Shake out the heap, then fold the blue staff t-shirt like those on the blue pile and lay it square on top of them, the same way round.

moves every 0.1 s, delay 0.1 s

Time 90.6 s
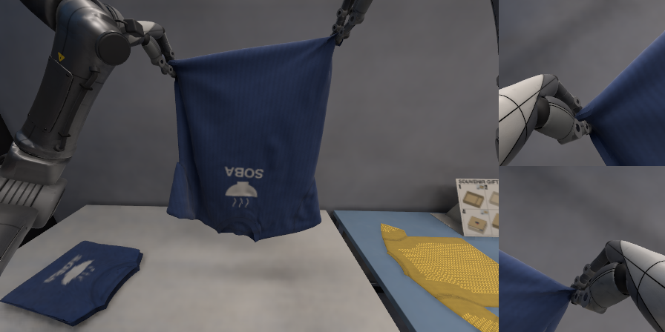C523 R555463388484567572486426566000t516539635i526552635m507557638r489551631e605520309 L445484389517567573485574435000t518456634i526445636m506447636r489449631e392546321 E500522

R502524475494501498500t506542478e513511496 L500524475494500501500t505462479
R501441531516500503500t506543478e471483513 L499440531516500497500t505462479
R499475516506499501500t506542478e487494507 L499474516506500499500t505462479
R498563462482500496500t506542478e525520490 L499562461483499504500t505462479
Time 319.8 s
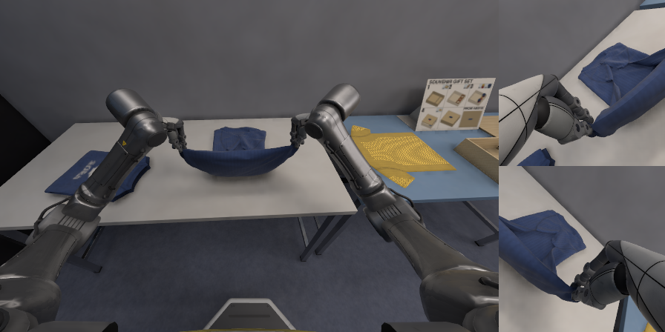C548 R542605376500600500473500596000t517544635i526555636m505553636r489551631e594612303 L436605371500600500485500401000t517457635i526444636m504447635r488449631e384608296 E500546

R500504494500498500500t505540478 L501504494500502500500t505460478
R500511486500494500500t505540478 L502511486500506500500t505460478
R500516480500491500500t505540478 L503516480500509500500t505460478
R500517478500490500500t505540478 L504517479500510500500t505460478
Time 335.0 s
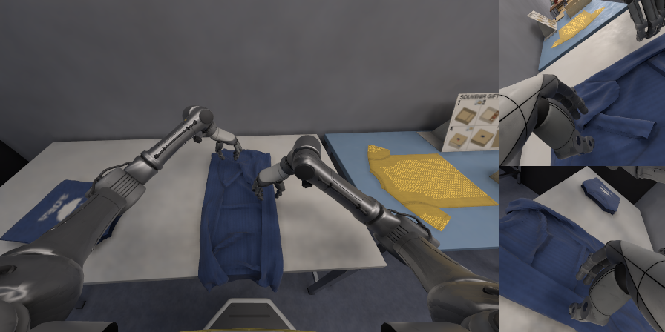C548 R516639341508600499401508506040t514523634i525579635m506579635r489579632e600619291 L475638393500600498401500487038t514476634i525422635m506422635r489422631e410599318 E500546

R491514489500497499500 L518511516501502500500
R492513490500497499500 L517510515501502500500
R495508493500498499500 L511506509
L503501502501501500500
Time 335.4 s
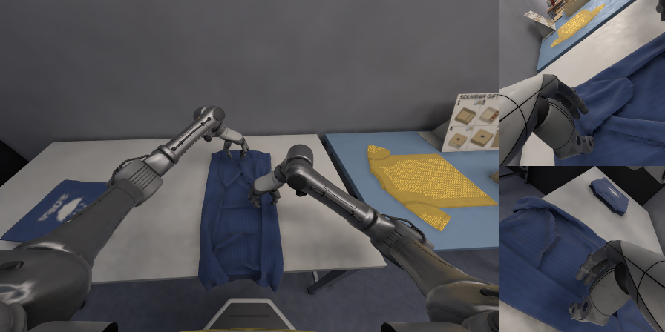C548 R512646336510600500400510502040t514523634i525579635m506579635r489579632e598622290 L484644401500600499400500490038t514476634i525422635m506422635r489422631e422595323 E500546

hold
hold
R500499499 L500499499
hold
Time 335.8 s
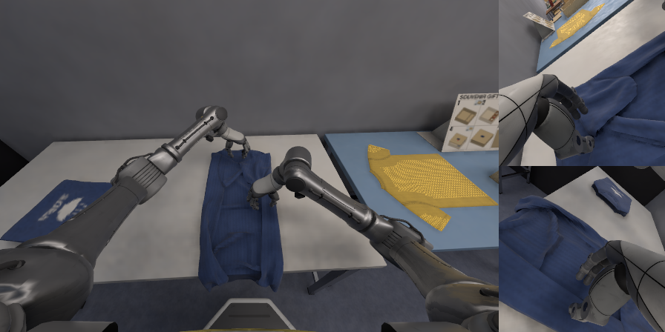C548 R512647335510599500401510501040t514523634i525579635m506579635r489579632e598622290 L485644402500600500400500491038t514476634i525422635m506422635r489422631e423595324 E500546

R500502496 L502503498500500499500
R499507491500499498500 L505510497500499496500
R498511488500498497500e496507495 L508516496501499495500
R497512486500497498500 L509517496501500494500
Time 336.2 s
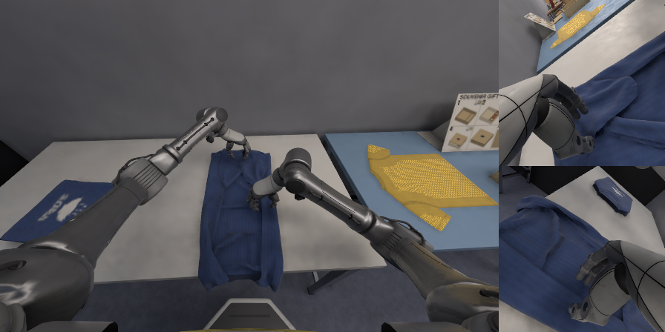C548 R512648334511599500401511501040t514523634i525579635m506579635r489579632e598623289 L486646402502600500400502491038t514476634i525422635m506422635r489422631e424596323 E500546

R498512489500498498500 L507516496501500495500
R499512493 L504514497
R500512497 L501513498
R500512498 L500512499
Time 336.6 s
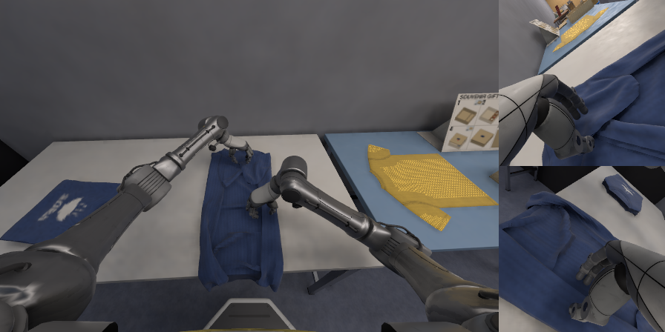C548 R511654330514599500401514498040t514523634i525579635m506579635r489579632e597626286 L489653401509600500401509490038t514476634i525422635m506422635r489422631e426600321 E500546

R500510498 L500510499
hold
hold
hold
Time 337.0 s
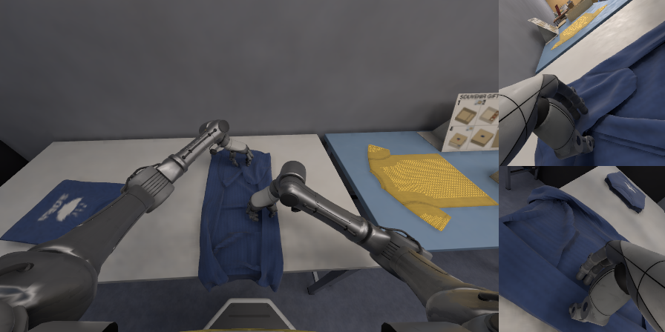C548 R511658330514599500401514498040t514523634i525579635m506579635r489579632e597627284 L489658401509600501401509490038t514476634i525422635m506422635r489422631e428601321 E500546

hold
hold
L499498498
hold
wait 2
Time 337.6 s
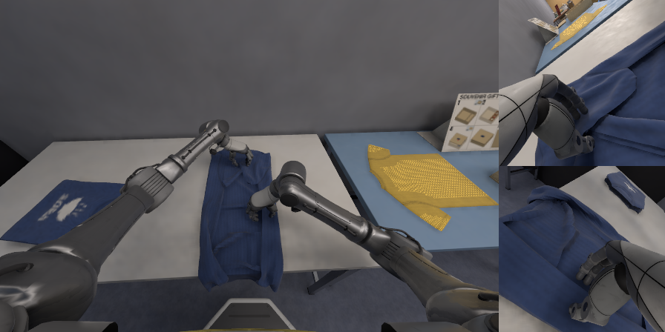C548 R511658330514599500401514498040t514523634i525579635m506579635r489579632e597627284 L489657401509600501401509490038t514476634i525422635m506422635r489422631e427601321 E500546

Rt501504500i500497500m500496500r500496500 Lt501497500i500502500m500503500r500503500
Rt501506500i500496500m500495500r500495500 Lt501495500i500504500m500504500r500505500
Ri500496500m500495500r500495500 Lm500504500r500505500
Rt501504500i500496500m500495500r500495500 Lt501496500i500504500m500504500r500505500
Rt501503500i500496500m500495500r500495500 Lt500497500i500504500m500504500r500505500
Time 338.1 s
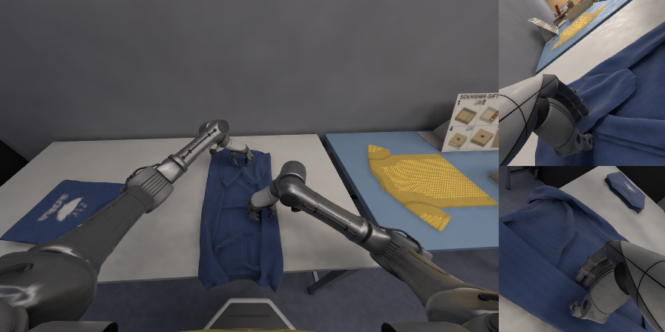C548 R512658330514599500401514498032t515527634i525576635m506575635r489575632e597627284 L489657401509600501401509490032t515473634i525425635m506425635r489425631e427601321 E500546

Rt501503500i500496500m500495500r500495500 Lt500497500i500504500m500504500r500505500
Rt501503500i500496500m500495500r500494500 Lt500497500i500504500m500504500r500505500
Rt501503500i500496500m500495500r500494500 Lt500497500i500504500m500504500r500505500
Rt501503500i500496500m500495500r500494500 Lt501497500i500504500m500504500r500505500
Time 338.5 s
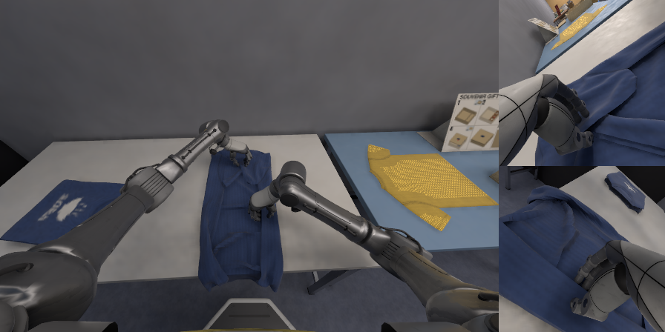C548 R512658330514599500401514498022t515531634i525570635m506568635r489568632e597627284 L489657401509600501401509490022t515469634i525430635m506431635r489432631e427601321 E500546

Rt501504500i500496500m500495500r500494500 Lt501497500i500504500m500505500r500505500
Ri500496500m500495500r500494500 Lt501496500i500504500m500505500r500505500
Rt501504500i500496500m500495500r500494500 Li500504500m500505500r500505500
Rt501504500i500496500m500494499r500494500 Lt501496500i500504500m500505500r500505500
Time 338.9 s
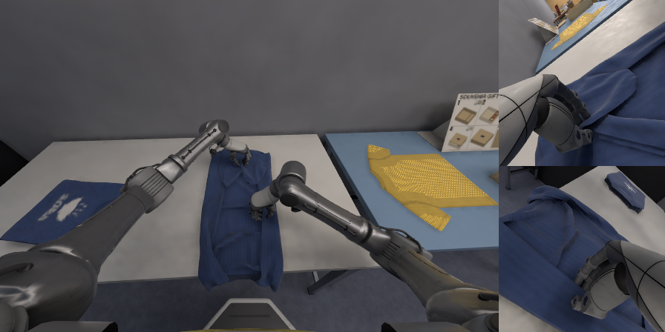C548 R512658330514599500401514498014t516534634i525566635m506563636r489562632e597627284 L489657401509600501401509490015t516466634i525434635m506435635r489437631e427601321 E500546

Ri500496500m500494499r500494500 Lt501496500i500505500m500505500r500505500
Rt501504500i500495500m500495500r500494500 Li500505500m500505500r500505500
Rt501504500i500495500m500496500 Lt501496500i500505500m500505500r500505500
Ri500495500m500496500 Lt501496500i500505500m500505500r500504500
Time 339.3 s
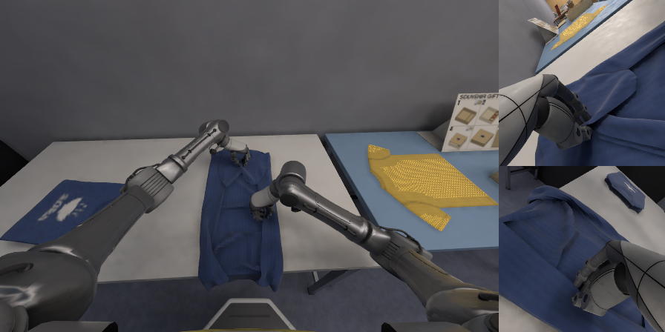C548 R512658330514599500401514498003t517539634i525560635m506555635r489553632e597627284 L489657401509600501401509490004t517461634i525440636m506442636r489444632e427601321 E500546

Rt501504500i500495500m500496500 Lt501495500i500506500m500506500
Rt501505500i500495500 Lt501494500i500507499
Rt501506500i500494499 Lt501495500
Lt502482494i497510496m500507496
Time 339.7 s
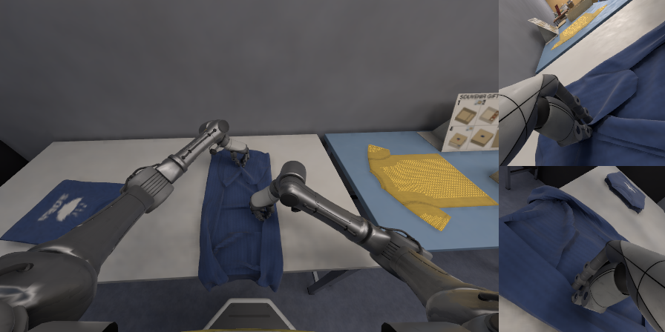C548 R511658330514599500401514498000t517540635i525555636m507553637r489551632e597627284 L489657401509600501401509490000t517461636i526444636m506445637r489448632e427601321 E500546

Rt502518493i497491496m499493496 Lt504466485i494518492m499512493
Rt504533485i495483492m499489493 Lt506456477i493524488m498516491
Rt506543477i493477488m499485491 Lt506457477m498516491
Rt506542478i494476488 Lt506457477i491521489
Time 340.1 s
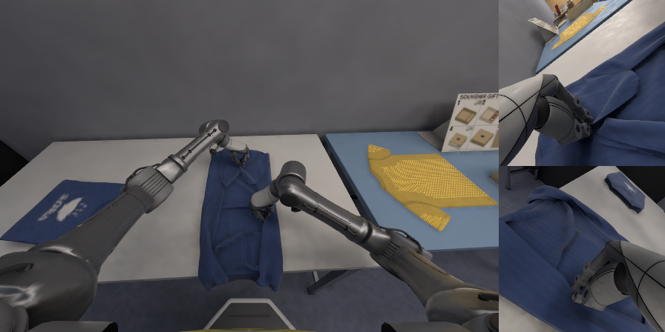C548 R511658330514599500401514498000t517542635i524554636m507553636r489551632e597627284 L489657401509600501401509490000t517459635i527447635m507445637r489448632e427601321 E500546

Rt506541478 Lt506458478i493522489
Rt505539479 Lt506458477
Rt505539478i493477488m501488493 Lt506458478
Rt505539478 Lt506458478i493523488
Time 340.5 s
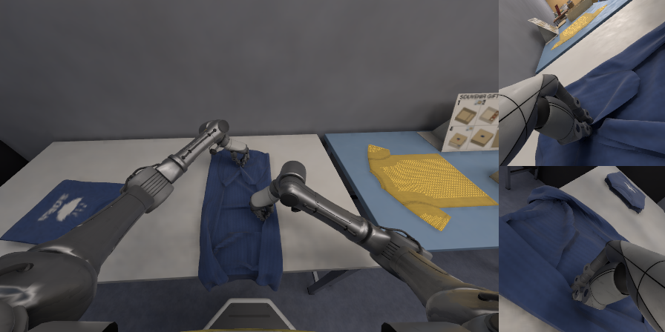C548 R512658330514599500401514498000t517544635i526553636m504551635r489551632e597627284 L489657401509600501401509490000t517459635i526446636m507445637r489448632e427601321 E500546

Rt505539478 Lt506458478
Rt505539479 Lt506458478
Rt505539479 Lt506458478
Rt505539479 Lt506458478
Rt505539479 Lt506458478
Rt505539479 Lt506458478
Rt505539479 Lt506458478
Rt505539479 Lt506458478
Rt505539479 Lt506458478
Rt505539479 Lt506458478
Rt505539479 Lt506458478
Rt505539479 Lt506458478
Rt505539479 Lt506458478
Rt505539479 Lt506458478
Rt505539479 Lt506458478
Rt505539479 Lt506458478
Rt505539479 Lt506458478
Rt505539479 Lt506458478
R498498499t505539479 L498497498t506458478
R496495499t505539479 L495492498t506458478
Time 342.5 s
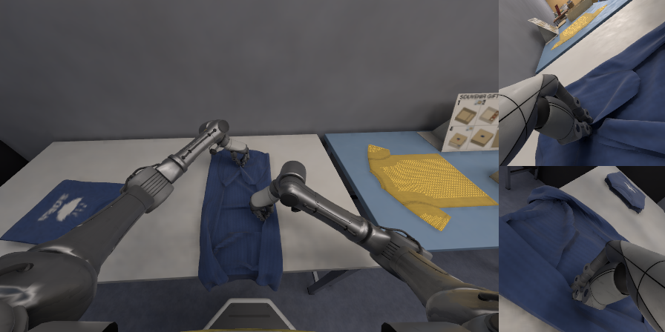C548 R512658330514599500401514498000t518545635i526554636m505552636r489551632e597627284 L489657401509600501401509490000t517458635i526446636m507445637r489448632e427601321 E500546

R495492498t505539479 L492489498t506458478
R494492498t505539479 L491488497t506458478
R494494499t505539479 L489490497t506458478
R493496499t505539479 L486494497t506458478
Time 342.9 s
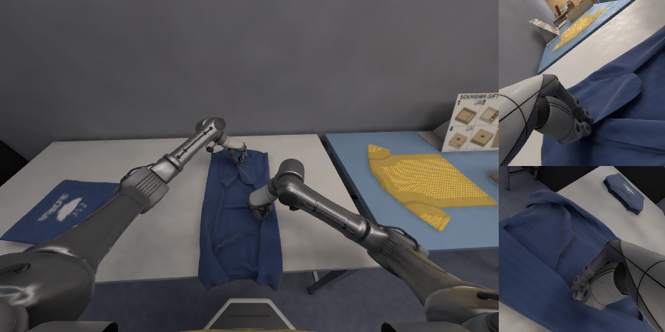C548 R509655329514599500401514498000t518545635i526554636m505552636r489551632e596627286 L486653400509600501401509490000t517458635i526446636m507445637r489448632e424601320 E500546

R492498499t505539479 L483497497t506458478
R491499498t505539479 L482498496t506458478
R492500498t505539479 L484500496t506458478
R493503498t505539479 L486503497t506458478
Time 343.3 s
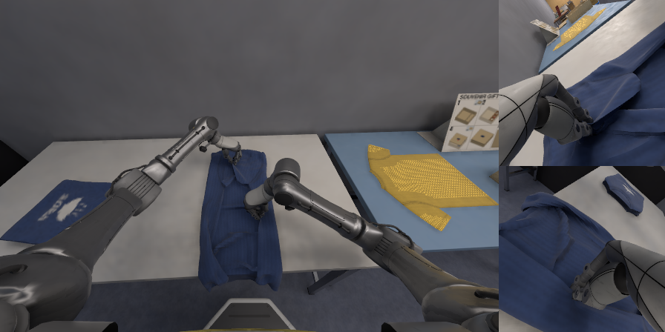C548 R506655329514599500401514498000t518545635i526554636m505552636r489551632e593627287 L479652400509600501401509490000t517458635i526446636m507445637r489448632e419602319 E500546

R494504499t505539479 L488505497t506458478
R495505499t505539479 L488505497t506458478
R496503499501500501500t505539479 L490504497t506458478
Rt505539479 Lt506458478
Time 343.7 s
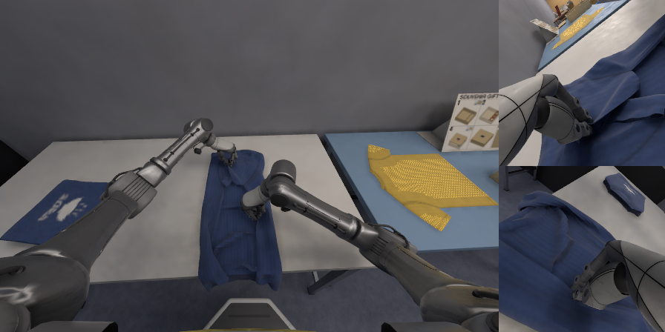C548 R504657329514599500401514498000t518545635i526554636m505552636r489551632e591628288 L474655399509600501401509490000t517458635i526446636m507445637r489448632e415603317 E500546

Rt505539479 Lt506458478
R500499499t505539479 Lt506458478
Rt505539479 Lt506458478
Rt505539479 Lt506458478
Rt505539479 Lt506458478
Rt505538479m500488493 Lt506459478m498515491
Rt503525487i496488494m501497496r500507501 Lt503471487i496513494m499507495r500494501
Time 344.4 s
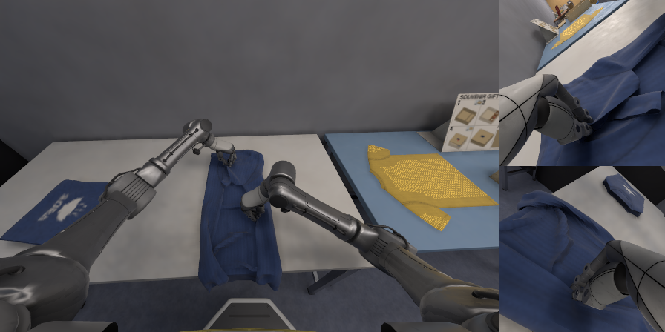C548 R503657329514599500401514498000t518545635i526554636m505552636r489551632e591628287 L473655399509600501401509490000t517458635i526446636m507445637r489448632e415603317 E500546

Rt499499497i500510501m501514499r500517501 Lt499498497i499493500m500488500r500485501
Rt497480500i501520501m501529503r500525500 Lt497516499i500481501m500480499r500476500
Rt496475501i500523500m500524501r500518499 Lt497521499i500477499m499482499r500482500
Ri499519499m500516500r500509499 Lt497521501i499480499m499485499r500491499
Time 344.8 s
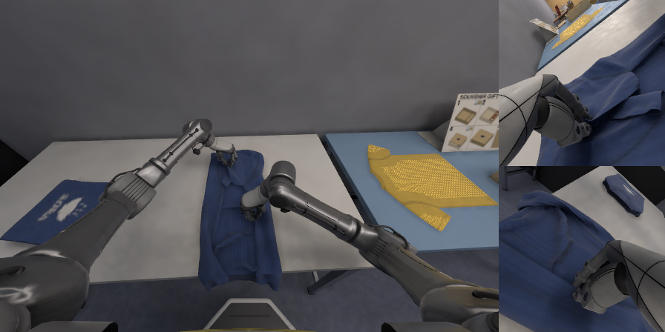C548 R503657329514599500401514498005t517542633i526562636m507565635r489566633e591628287 L473655399509600501401509490005t517458633i525439636m507436636r489434632e415603317 E500546

Rt499491500i499508499m500503498r500506499 Lt499508500i499491499m500493499r500495499
Rt500499500 Li499498500m500497500
Ri500499500 Li500501500
Rr500501500 Li500501500
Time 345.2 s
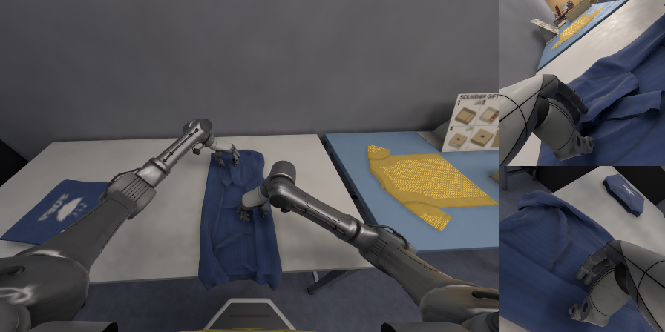C548 R503657329514599500401514498041t514522634i525580636m506579635r488579631e591628287 L473655399509600501401509490040t514477634i525421635m506422635r489423631e415603317 E500546

hold
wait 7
R500493499 L499492499
R501486499 L499486499
R501482499 L499482498
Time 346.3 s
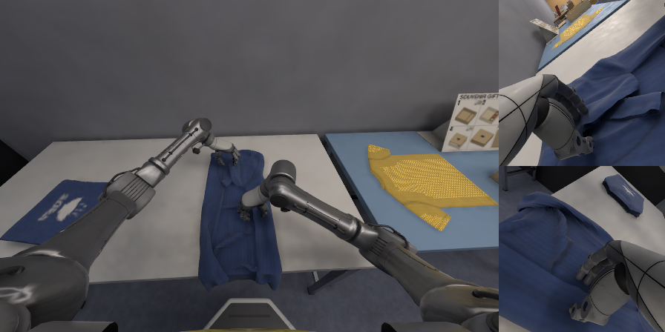C548 R503655329514599500401514498040t514523634i525579636m506579635r488580631e591628287 L473653399509600501401509490039t514477634i525422635m506422635r489422631e414603317 E500546

R501483500 L499483498500499500500
R504486506500505501500 L497486501500494501500
R506488514500510502500e500500499 L494489503499489501500
R508489517500513503500 L492491503499486501500
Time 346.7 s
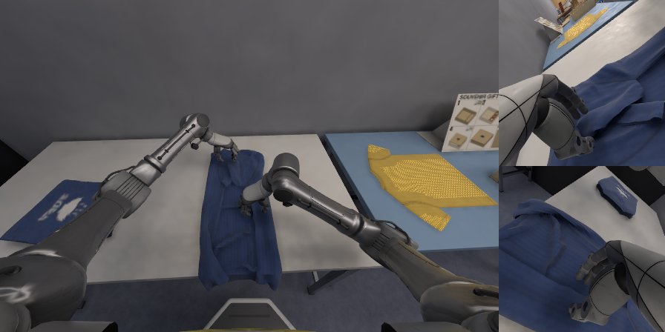C548 R504649330513599500401513500040t514523634i525579636m506579635r488580631e592626290 L472648399508600501401508487039t514477634i525422635m506422635r489422631e412602317 E500546

R508490518501513503500 L492492503499485502500
R508490518502513503500 L492493503500485502500
R508490518501513503500 L493492504500485502500
R508490517501513502500 L493491504500485502500
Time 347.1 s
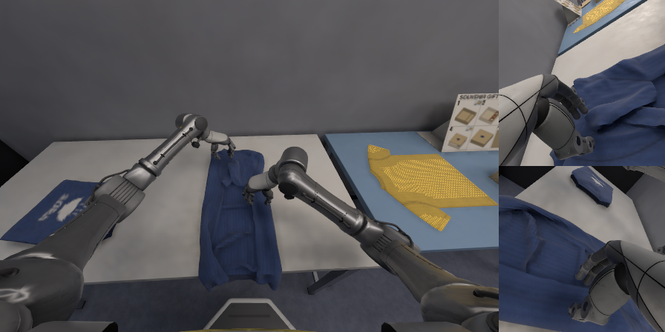C548 R508645339508600499403508522040t514523634i525579636m506579635r488580631e592626289 L468644401505600501407505463039t514477634i525422635m506422635r489422631e408603314 E500546

R508490517501513502500 L493491503499485502500
R508490518501513503500 L492492503499486502500
R508490518501513503500 L492492504500486502500
R507489517502513503500 L492492504500485502500
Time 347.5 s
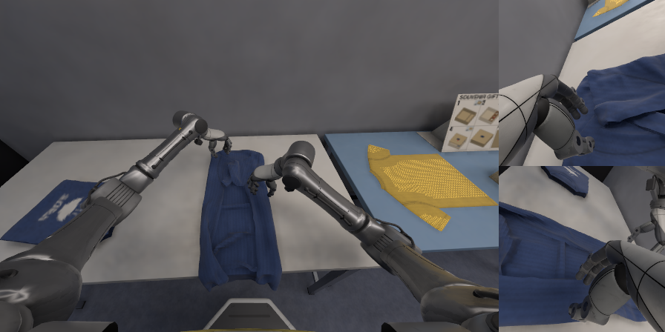C548 R511641347503600498408504540040t514523634i525579636m506579635r488580631e593626288 L465641403502600500417502444039t514477634i525422635m506422635r489422631e405604313 E500546

R506490518502513503500 L492492504499485502500
R504494526501514502500 L494495506500486501500
R500499535500515500500 L495499508500486501500
R498501539500516499500 L495501509500486500500
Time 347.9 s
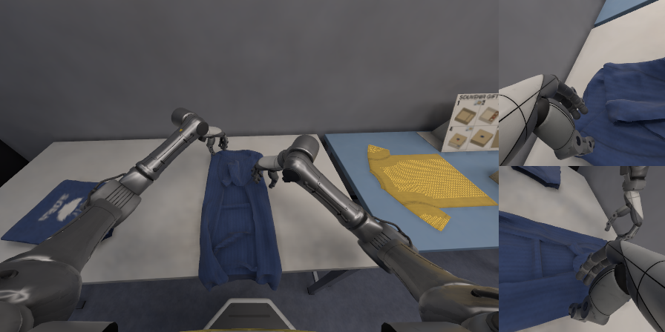C548 R513638355500600499417500555040t514523634i525579636m507579635r488580631e591626290 L462639406500600500429500429039t514477634i525422635m506422635r489422631e405605312 E500546

R497501540501516500500e477497515 L495501510500486500500
R497501539502516500500 L496501509501486500500
R498500539502516500500 L497500508501486501500
R499500539501516499500 L496501509501486501500
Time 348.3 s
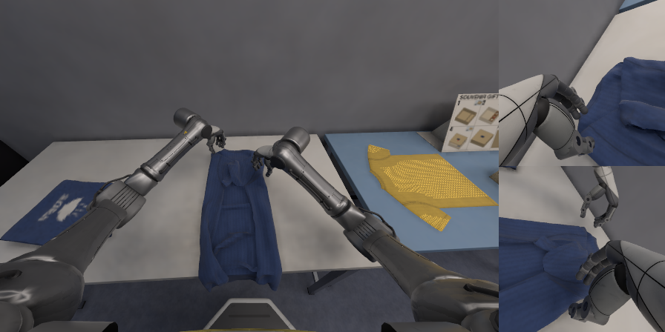C548 R512639372500600499432501573040t514523634i525579636m507579635r488580631e582625296 L460640410501600500445500416039t514477634i525422635m506422635r489422631e408606312 E500546

R498501539501516499500 L496501510500486500500
R497501540502516499500 L496501510500486500500
R498500539502516500500 L495500509501486501500
R498500539502516500500 L496500509501486501500
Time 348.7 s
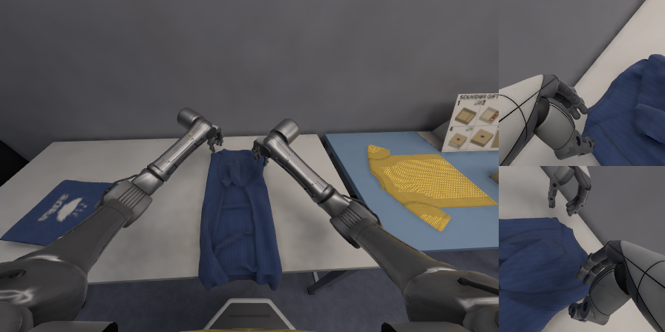C548 R511640391500600498453501588040t514523634i525579636m507579635r488580631e573621303 L458641415501600500466500406039t514477634i525422635m506422635r489422631e412607313 E500546

R498500539501516500500 L496500509500486500500
R497501539501516499500e476479521 L496500509500486500500
R497502538501515499500e481473523 L496501509500486501500
R497505533501513499500e481474520 L498505508500488501500
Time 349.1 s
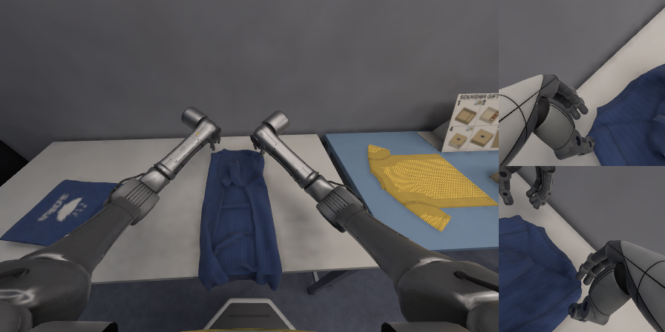C548 R511640406500600498472502596040t514523634i525579636m507579635r488580631e563613311 L456641419501600499484500401039t514477634i525422635m506422635r489422631e417607315 E500546

R497508527500511500500 L499507507499489501500
R497512523500510500500 L500509506498490501500
R497511520500509499500 L500508506498491500500
R498506512500505499500 L501505503
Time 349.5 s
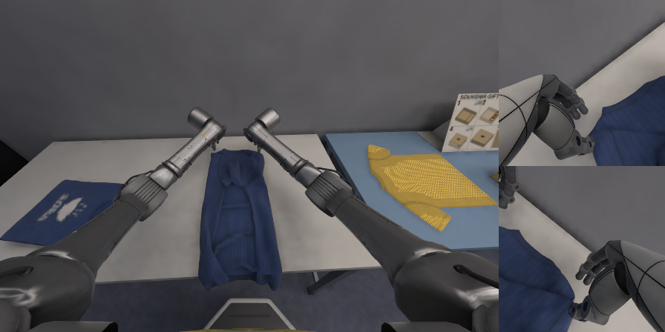C548 R510645420500600496491504599040t514523634i525579636m507579635r488580631e554604318 L455645423500600497503497400039t514477634i525422635m506422635r489422631e423606317 E500546

R499501504
hold
hold
R501499498
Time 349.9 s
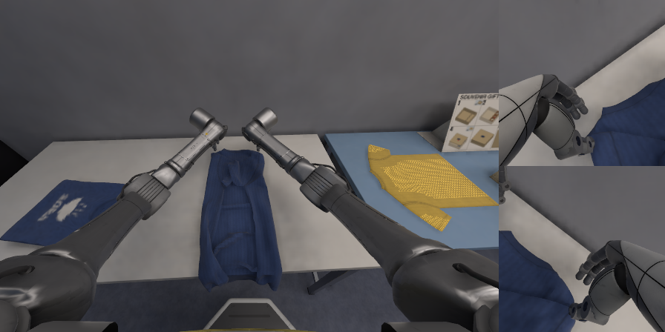C548 R509646422501600496494504600040t514523634i525579636m507579635r488580631e550601319 L456646423501600496505496400039t514477634i525422635m506422635r489422631e425605317 E500546

hold
hold
L500499499
hold
L501499499
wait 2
R502507500t500498500i500502500m500503500r500502500 L499507501500499501500t500502500i500498500m500498500r500497500
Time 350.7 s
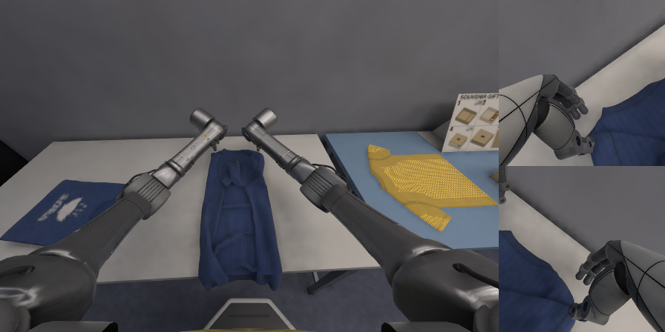C548 R509646422501600496493504600040t514523634i525579636m507579635r488580631e550601319 L456646424501600497505497400039t514477634i525422635m506422635r489422631e425605317 E500546

R503514502500501500500 L498515503
R503518503i500502500m500502500r500502500 L497519505i500498500
R503517503501501501500t500499500 L498518505
R503513501 L499514502
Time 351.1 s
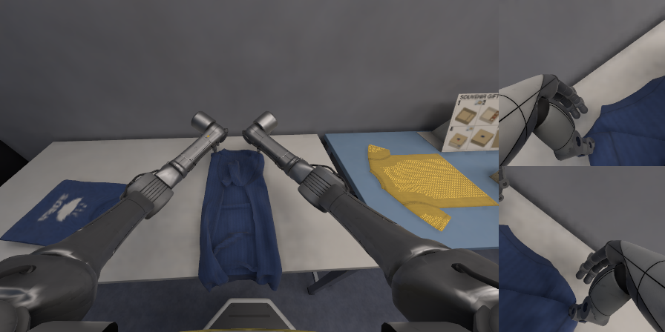C548 R510651424501600496494504600044t514521634i525581636m507582635r488581631e548601319 L455651425500600496506496400042t514478634i525420635m506420635r489419631e427605318 E500546

R502509499 L500509499
R501507498 L500507498
R500507498 L500507498
R500508498 L500507498
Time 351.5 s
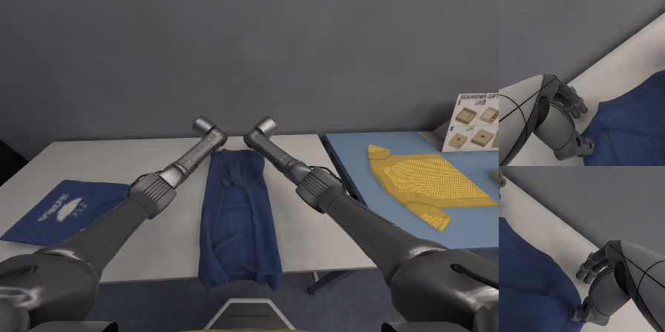C548 R511656424500600496495504600044t514521634i525581636m507582635r488582631e547602319 L454657426500600496506496400043t514479634i525420635m506420635r489419631e429605318 E500546

R500507498 L501507498
hold
R501500498
Rt500499500 L500499499
